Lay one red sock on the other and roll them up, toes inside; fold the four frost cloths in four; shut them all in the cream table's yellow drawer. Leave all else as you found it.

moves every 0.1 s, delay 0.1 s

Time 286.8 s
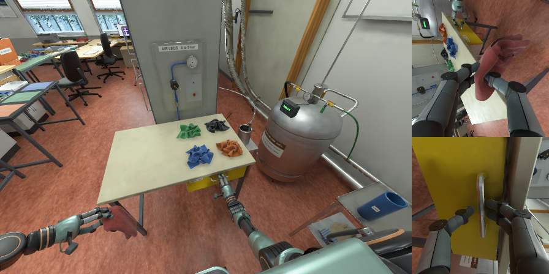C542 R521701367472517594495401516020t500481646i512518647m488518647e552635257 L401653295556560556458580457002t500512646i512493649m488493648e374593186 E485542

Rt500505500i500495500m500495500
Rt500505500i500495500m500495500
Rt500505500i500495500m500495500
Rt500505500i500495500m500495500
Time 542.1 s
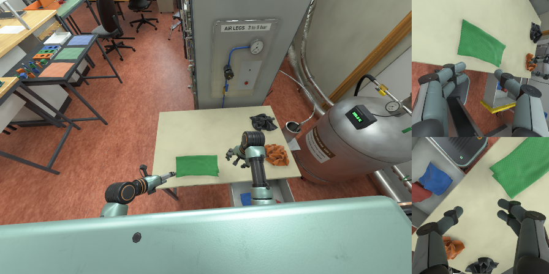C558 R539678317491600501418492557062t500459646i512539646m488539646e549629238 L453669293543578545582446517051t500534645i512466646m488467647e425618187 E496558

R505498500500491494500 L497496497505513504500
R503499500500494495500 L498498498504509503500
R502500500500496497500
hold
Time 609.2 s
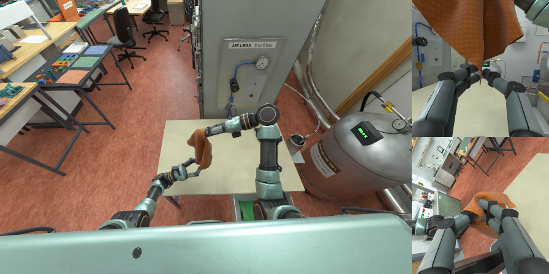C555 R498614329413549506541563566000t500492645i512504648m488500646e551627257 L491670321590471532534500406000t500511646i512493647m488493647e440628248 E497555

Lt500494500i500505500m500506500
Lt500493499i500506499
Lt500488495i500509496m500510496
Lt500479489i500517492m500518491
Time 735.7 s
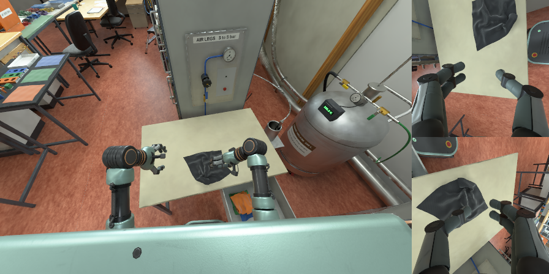C555 R512666316441581502419441494032t500475645i512524647m488524646e548630236 L448648316524588541504541409055t500537645i512465647m488465646e437631221 E497555

hold
hold
R500503499e500503500 L500502499e500503500
R500510499e500511500 L500510499e500511500
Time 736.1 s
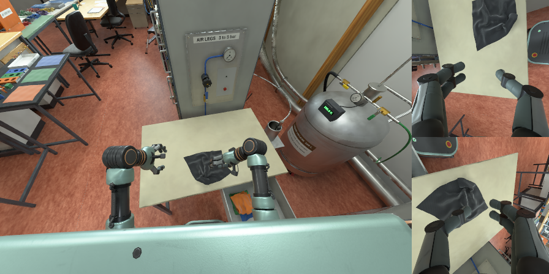C555 R511666316441581502419441494032t500475645i512524647m488524646e548630236 L448648316524588541504541409055t500537645i512465647m488465646e437631221 E497555

R500517499e500519500 L500518499e500519501
R500520499e500522500 L500520499e500522501
R500517499e500519501 L500516499e500519501
R501509499e500511500 L501509499e500511501
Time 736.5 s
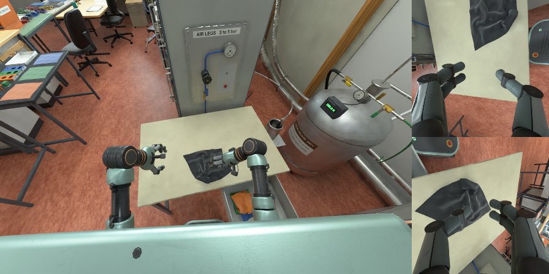C555 R511667316441581502419441494032t500475645i512524647m488524646e548629236 L448648316524588541504541409055t500537645i512465647m488465646e437630221 E497555

hold
hold
hold
hold
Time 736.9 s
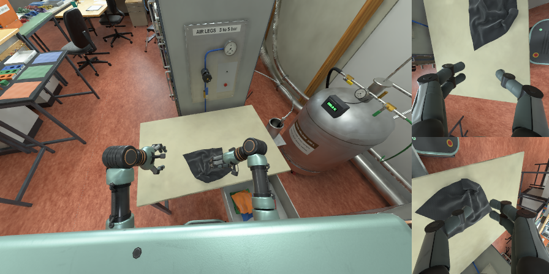C555 R512666316441581502419441494032t500475645i512524647m488524646e548630236 L448647317524588541504541409055t500537645i512465647m488465646e437631221 E497555

R501502504498504499500 L502504502499499500500t500499500i500502500m500501500
R502505508497508498500 L504509506498499499500t500490500i500510500m500510500
R503507513495513497500 L507514509497498499500t500497500i500502500m500502500
R504508516494515496500 L509516511497497498500t500489498i500508499m500508499
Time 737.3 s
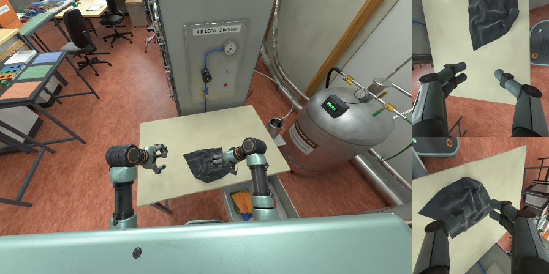C555 R512668318443582504418443502032t500475645i512524647m488524646e548630237 L449650318524589539506539408046t500532645i512469647m488469647e439631222 E497555

R505509518493516496500 L509517512497497498500t500495500i500505500m500505500
R505510517493516496500 L509518512497497498500
R504509517494517495500 L509518512496498499500t500500501i500501500m500501500
R504509517494517495500 L509518511496497499500t500490497i500508498m500507498
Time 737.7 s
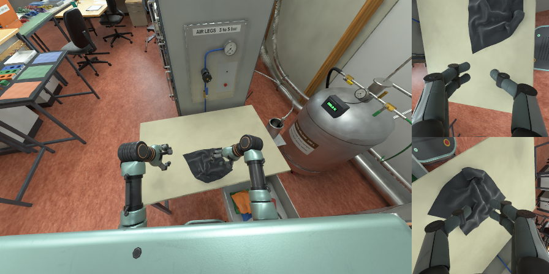C555 R514672326449586508418449526032t500475645i512524647m488524646e547630241 L453658323525590536511534407035t500526645i512474647m488474646e444631226 E497555

R504509518494517495500 L509517512497497498500t500499500i500502500m500502500
R505510517493517496500 L509518512497497498500t500495499i500505499m500504499
R504509517493516496500 L509518512496497498500t500504502i500498501m500498501
R505510518493516495500 L509519512496497498500
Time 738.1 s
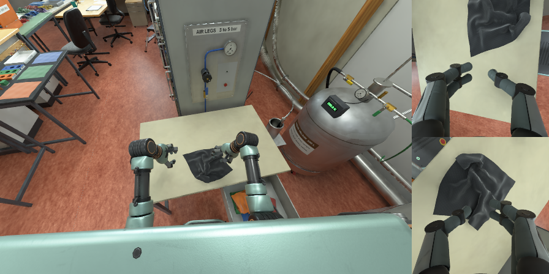C555 R516677333457590511424458550032t500475645i512524647m488524646e545629247 L457666329526591532515529405027t500522644i512478646m488478646e448630232 E497555

R504509518494516495500 L508518512497498498500t500503501
R504509517494517495500 L508518512497497499500
R504509517494517496500 L509518512496497499500
R505510517493517496500 L509517512496497498500
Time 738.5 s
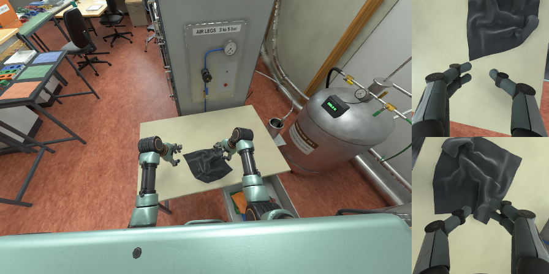C555 R518681341466593511436469570032t500475645i512524647m488524646e544627254 L460673334526592528520523405032t500525645i512476647m488476646e450630237 E497555

R505510518493517496500 L509517512497497498500
R505509518494516495500 L508518512497497498500
R504509518494516495500 L509518512497498498500
R504509517494516496500 L509518512496498498500
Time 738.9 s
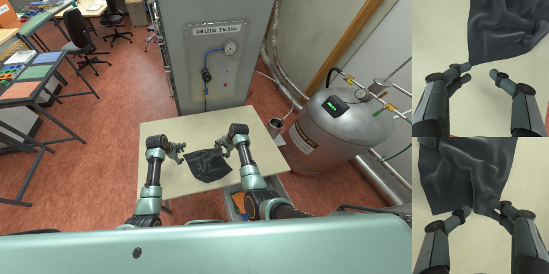C555 R520685348474596509452480586032t500475645i512524647m488524646e544624263 L464681339528593524524517404032t500525645i512476647m488476646e450628244 E497555

R504509518493517496500 L509517512497497498500
R505509517493516496500 L508516511497497499500
R504507514495513496500 L507513509497498499500
R503505508497509497500 L505509506
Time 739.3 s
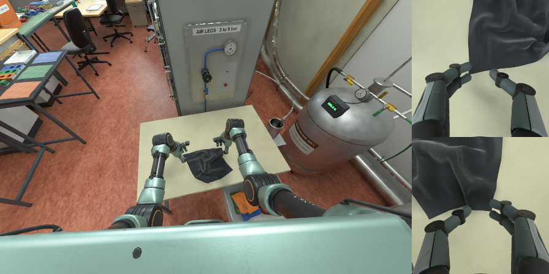C556 R522690356481598504472491596032t500475645i512524647m488524646e544618274 L467689344529594520528512405032t500525645i512476647m488476646e450626251 E497555

R501501503 L502504502499499499500
R500499500
hold
hold
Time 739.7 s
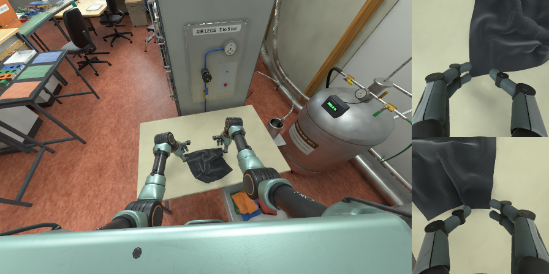C556 R522691357483599503478493597032t500475645i512524647m488524646e544616278 L468691345530594519529510405032t500525645i512476647m488476646e450625255 E497555

R502503500500497500500t500502500i500498500m500498500 L499504500500499501500
R503508500500494500500t500504499i500497499 L498509501500498502500
R504513500500491499500t500502500i500498500 L498513502499497503500
R503516499500489499500t500504499i500496499m500497500 L498515502499497503500
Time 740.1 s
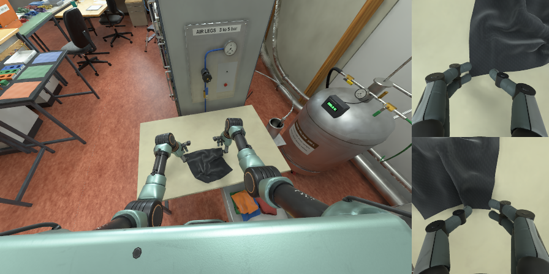C555 R523693358483599502473493596028t500477645i512522646m488522646e544615280 L467693346528594519530510405032t500525645i512476647m488476646e450625255 E497555

R502517500500489499500t500499500i500501500m500501500 L499517501499497502500
R501516500500492499500t500499501i500501501m500500501 L499517500499498502500
R500513499i500501501 L500513499
R500509498 L500509498
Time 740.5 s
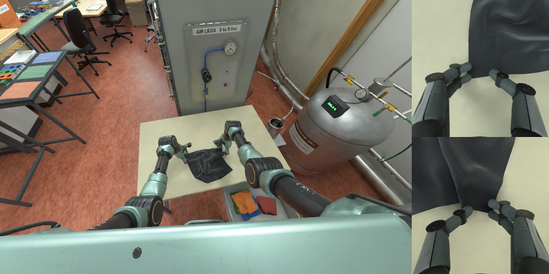C556 R524701358485599500460494592028t500477645i512522647m488522647e545610285 L467700346524595518533509406032t500525645i512476647m488476646e450624258 E497555

R501503498
L500501499
hold
R500501498t500499500
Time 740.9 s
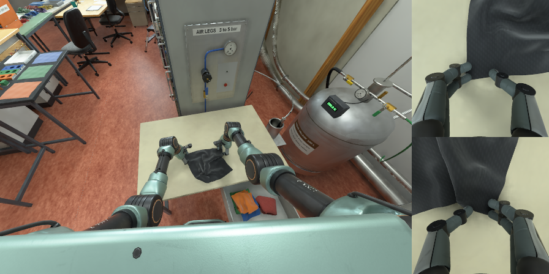C555 R524702358485599500460494592027t500478645i512522647m488522647e545608288 L467702346524595518533509406031t500524645i512476647m488476646e450624259 E497555

Rt500504500i500495500m500495500 Lt500497500i500504500m500503500
Ri500494500m500494500 Lt500496500i500505500m500504500
Ri500494500m500494500 Li500505500m500504500
Rt500504501i500494500m500494500 Lt500496500i500505500m500504500
Rt500504501i500494500m500494500 Lt500496500i500505500m500504500
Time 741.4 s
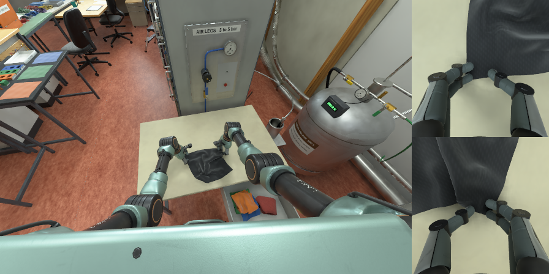C555 R524702358485599500460494592018t500481645i512517647m488517647e545608289 L467702346524595518533509406025t500522645i512480647m488479646e450624259 E497555

Rt500505500i500494500m500494500 Li500505500m500504500
Rt500506500i500494500m500494500 Lt500496500i500505500m500504500
Rt500506500i500494500m500494500 Li500505500m500504500
Rt500505500i500494500m500494500 Lt500496501i500505500m500504500
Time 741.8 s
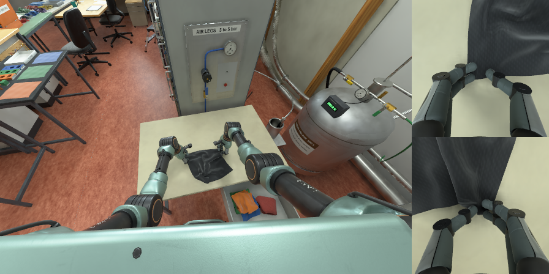C555 R524702359485599500460494592007t500487646i512510647m488511647e545608288 L467702346524595518533509406016t500518645i512486647m488483646e450623259 E497555

Rt500505500i500494500m500494500 Lt500496501i500505500m500504500
Rt500506500i500493500m500494500 L500500498t500496500i500505500m500505500
Rt500506500m500494500 Lt500495500i500505500m500505500
Rt500507499i500496499m500499499 Lt500495500i500505500m500505500
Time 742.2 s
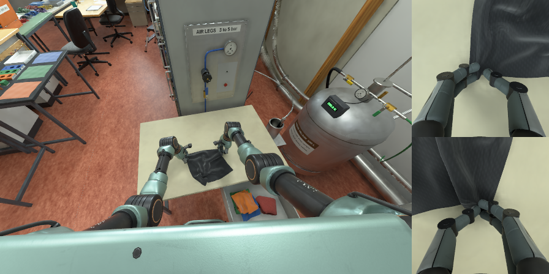C555 R524702359485599501460493591000t500492646i512504648m488506647e545608288 L467702346524595518533509406007t500513646i512492647m488487646e450624259 E497555

Rt500508496i500494497m500493497 Lt500495500i500506500m500505500
Rt500517491i500487493m500485493 Lt500495500i500506500m500505500
Rt500524485i500481489m500478489 Lt500494500m500506500
Rt500524485i500480489m500478489 Lt500494500m500506500
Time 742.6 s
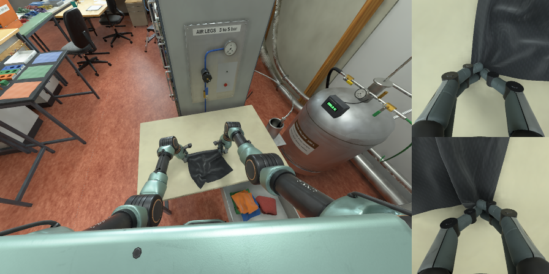C555 R524702359485599500460493591000t500496646i512501647m488505647e545608288 L467702347524595519533510406000t500508646i512497647m488491647e450624259 E497555

Ri500481489 Lt500494499m500507499
Lm500508499
Lt500493497i500505497m500506497
Lt500484492i500512494m500513494
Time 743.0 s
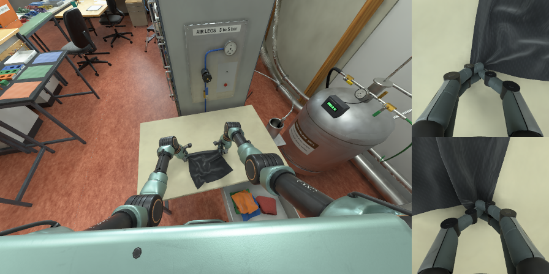C555 R524702359485599500460494591000t500497645i512499646m488503647e545608288 L467701347524595519533510406000t500505647i512498648m488493648e450624259 E497555

Lt500477486i500518490m500519490
Lt500476484i500520488m500519490
hold
Lt500480488i500518490m500513493
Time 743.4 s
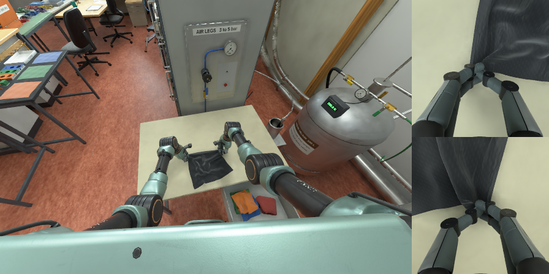C555 R524702359485599500460494591000t500497645i512499646m488503647e545608288 L467702346524595518533510406000t500501645i512499647m488499645e450624259 E497555

Lt500479487i500518490m500514492
Lt500480487m500515492
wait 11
R501498497 L500497499
R501495497 L500494499
R500492498 L500491500t500482489i500516492m500513494
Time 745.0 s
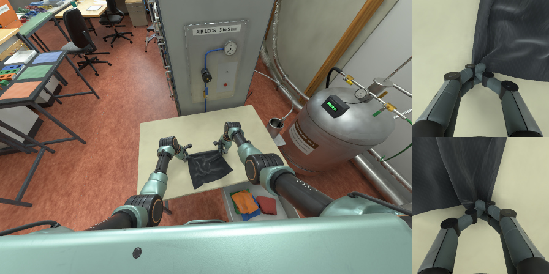C555 R524702358485599500460494591000t500497645i512499646m488503647e545609288 L467702346524595518533509406000t500500644i512501646m488499645e450624259 E497555

R500490498 L500490499t500487493i500511494m500508496
R500491498 L500491499t500492496i500508497m500504498
R500493498 L500493499i500508496
R500495499 L500496499t500490494i500509495m500506497
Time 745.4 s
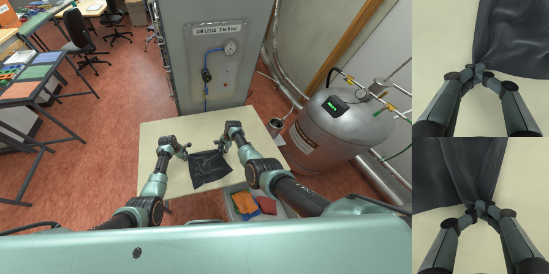C556 R524699358485599500460494592000t500497645i512499646m488503647e545611285 L467699346524595518533509406000t500500644i512500646m488499645e450624257 E497555

R500497499 L500498499t500487493i500512494m500508496
Lt500485492i500513493m500510495
Lt500505501i500496500m500497501
hold
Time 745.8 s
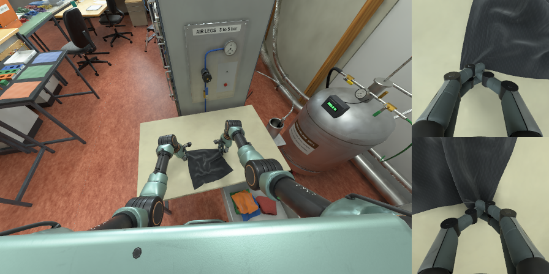C556 R524698358485599500460494592000t500497645i512499646m488503647e545611284 L467698346524595518533509406000t500500644i512500647m488499645e450624257 E497555

hold
Lt500500499i500500499m500501500
R499498498 Lt500498499i500502499
Lt500500499i500500499m500499500
Lt500502501i500498501m500498501
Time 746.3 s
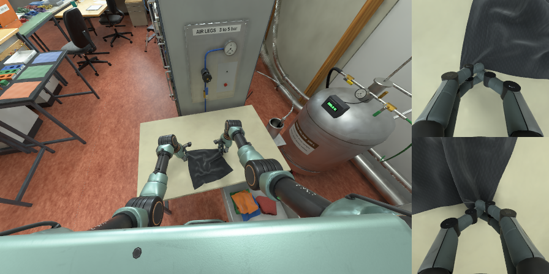C556 R524698358485599500460494592000t500497645i512499646m488503647e545611284 L467698346524595518533509406000t500502644i512498646m488498646e450624257 E497555

hold
Lt500501500i500499500
Lt500502500i500498500
Lm500497500
Lm500498500
R500499499501500500500 L501499500501500500500t500502500
R500499499503500501500 L502499503505502499500m500498501
R500499499506501503500 L503499505509505499500m500497501
